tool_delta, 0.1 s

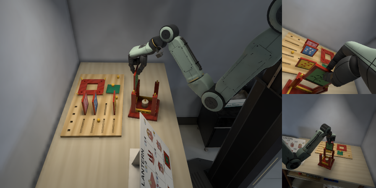R -4 577 838, -7 100 3, -95 -8 30, 0, tips 19 45 149, 22 68 151, 8 54 78, -13 51 69. Base. Camera 846, 2 66 75, 100 -3 0

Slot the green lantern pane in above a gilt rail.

R500500500500500500500t501507498i501492498m500499500r500500501 B500500500
